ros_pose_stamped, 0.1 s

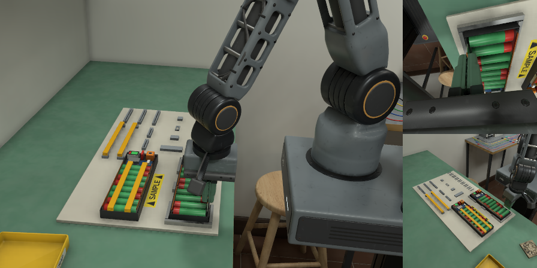R 337 135 72, 1 -12 -99, 100 4 1, 0. Base. Camera 291 849 559, 8 -89 -45, -99 -11 5
pose: {position: {x: 0.3371, y: 0.1353, z: 0.0722}, orientation: {x: 0.692, y: 0.719, z: -0.041, w: 0.047}}
gripper: {position: 0.0004}
base: {forward: 0.0000, left: 0.0000, turn_left: 0.000}

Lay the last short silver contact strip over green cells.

pose: {position: {x: 0.3375, y: 0.1355, z: 0.0663}, orientation: {x: 0.692, y: 0.719, z: -0.041, w: 0.046}}
gripper: {position: 0.0000}
base: {forward: 0.0002, left: 0.0000, turn_left: 0.000}
